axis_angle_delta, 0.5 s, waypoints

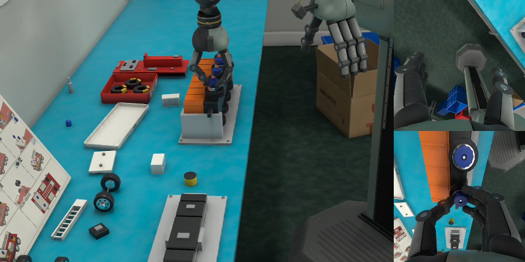R 497 -116 158, 1 1 -100, -87 49 -1, 22, tips 0 -18 145, 23 14 145, 0 22 147, -23 12 145. L 421 243 318, 0 0 -100, 0 -100 0, 126, tips 0 76 145, 23 -74 147, 0 -74 147, -23 -74 147. Base. Camera 1194 1143 808, -40 -78 -49, -87 49 -7

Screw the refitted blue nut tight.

right position: -0.2 -0.1 0.0; rotation: 0.00 0.00 -1.00 62.3; gripper: 0.7; thumb: 0.0 0.9 -0.3; index: 0.0 -0.1 0.0; middle: 0.0 -1.0 -0.3; ring: 0.0 0.0 0.0
left position: 0.0 0.0 0.0
base: 0.0 0.0 0.0
